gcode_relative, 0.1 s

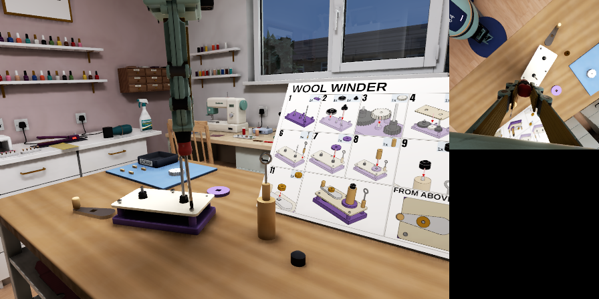R 605 16 220, 0 0 -100, 84 55 0, 31. Base. Camera 208 -296 270, 84 49 -22, 50 -87 -4

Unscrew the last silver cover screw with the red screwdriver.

G91 G1 X0.3 Y0.1 Z0.4 A0.0 B-0.1 C-8.8 S0.3
